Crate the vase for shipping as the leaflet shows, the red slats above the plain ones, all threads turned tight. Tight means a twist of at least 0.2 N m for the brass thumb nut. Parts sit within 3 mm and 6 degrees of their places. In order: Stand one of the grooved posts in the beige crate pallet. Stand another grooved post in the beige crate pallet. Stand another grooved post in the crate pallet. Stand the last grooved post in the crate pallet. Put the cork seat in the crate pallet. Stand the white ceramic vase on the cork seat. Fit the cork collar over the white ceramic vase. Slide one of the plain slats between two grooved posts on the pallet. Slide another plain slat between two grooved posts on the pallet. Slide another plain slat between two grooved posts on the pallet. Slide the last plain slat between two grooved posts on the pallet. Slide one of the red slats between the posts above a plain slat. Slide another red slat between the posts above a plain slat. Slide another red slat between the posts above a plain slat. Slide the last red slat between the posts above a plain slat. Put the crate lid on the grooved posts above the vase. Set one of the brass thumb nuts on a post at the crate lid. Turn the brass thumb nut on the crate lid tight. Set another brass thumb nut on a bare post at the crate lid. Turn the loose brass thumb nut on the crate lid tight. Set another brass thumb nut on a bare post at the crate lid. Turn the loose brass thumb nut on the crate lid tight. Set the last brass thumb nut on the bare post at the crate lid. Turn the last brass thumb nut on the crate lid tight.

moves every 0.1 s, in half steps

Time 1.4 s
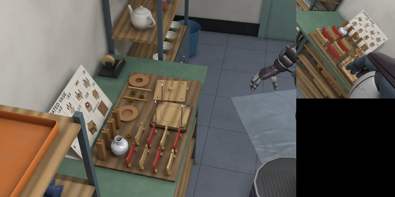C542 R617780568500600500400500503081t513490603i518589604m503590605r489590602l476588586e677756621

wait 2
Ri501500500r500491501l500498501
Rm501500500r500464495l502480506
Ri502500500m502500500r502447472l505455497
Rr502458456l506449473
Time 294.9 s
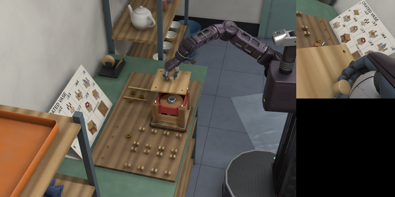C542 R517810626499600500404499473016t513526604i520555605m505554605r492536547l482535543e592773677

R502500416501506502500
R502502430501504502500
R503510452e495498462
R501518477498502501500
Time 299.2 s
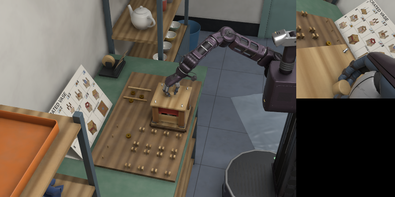C542 R517823613498600500403498477020t513523604i520557605m505556605r492536547l482535543e588776667

Rt500492500i500507500m500508500r500500501l500500502
Rt500494500i500504500m500505500r500498505l500499503
Rr500499504l501498505
R502496499l500499503
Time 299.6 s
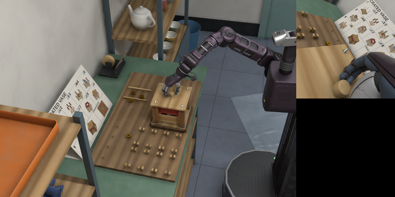C542 R517823613498600500403498477033t513517604i520563605m506563605r492534551l482533546e588776667

R502482499r500500502
R502466499l500500501
R503452498502500499500r500500502e509480489
R503446498500500497500r500500502l500500501
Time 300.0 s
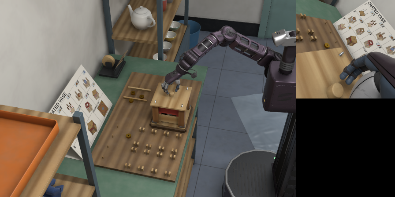C542 R517817613499600500403499477033t513516604i520563605m506563605r492534553l482533548e589774666

R503450498500500497500l500500501
R502466499500500497500l500500501
R502482499r500500501l501500501
hold
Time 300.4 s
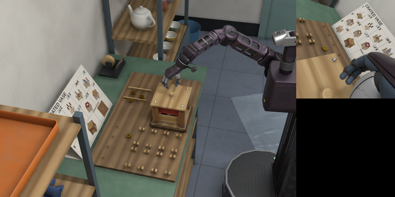C542 R517810613500600500403500477033t513516604i520563605m506563605r492534555l482533549e590772664

Rl501500501
Rl500500501
hold
B503499501
B513495506
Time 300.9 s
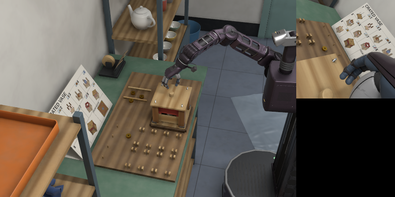C542 R517809613500600500403500476033t513516604i520563605m506563605r492534555l482533550e590772664

R499500498 B527491512
B540487517
B549484521
B553482523
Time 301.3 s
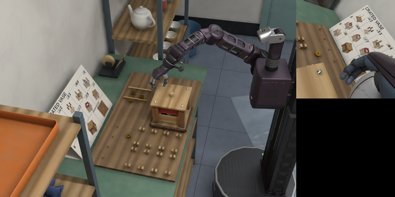C542 R499810613500600500404501471033t513516604i520563605m506563605r492534555l482533550e572772667

B554482523
B551483521
B544485519
B532489514
